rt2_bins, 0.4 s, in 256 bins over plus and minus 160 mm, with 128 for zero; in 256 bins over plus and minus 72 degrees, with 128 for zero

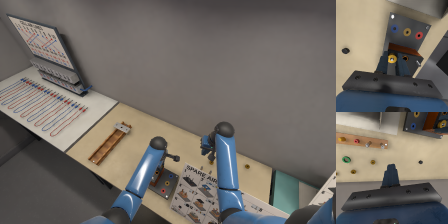R 478 -238 1018, 10 19 -98, 26 94 21, 0. L 468 -6 928, 0 0 -100, -86 52 0, 24. Base. Camera 109 -9 1765, 67 -7 -74, -11 -99 0

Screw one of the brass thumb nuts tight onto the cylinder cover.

0 128 128 128 128 128 128 255 128 128 129 128 128 106 218 128 128 128
